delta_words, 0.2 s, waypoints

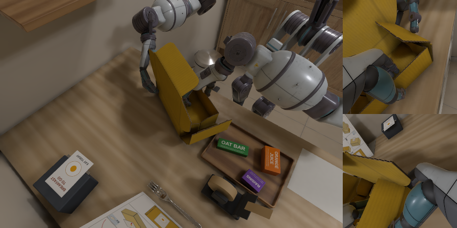R -26 531 525, 72 48 -50, -69 42 -60, 103, tips 20 -2 153, 29 120 155, 6 123 154. L 124 569 459, 16 99 2, 98 -16 15, 49, tips 22 -48 152, 26 -121 155, 5 -116 154. Base. Camera 1381, 0 84 55, 100 0 0

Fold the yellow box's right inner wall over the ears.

R left 4 up 3 tipaway 5 ccw 4 tipright 5 close 3t501502500i500499500m500496500 L right 4 down 19 tipaway 1 tipright 5 close 15t502493498i502502501m500498501 B500500499
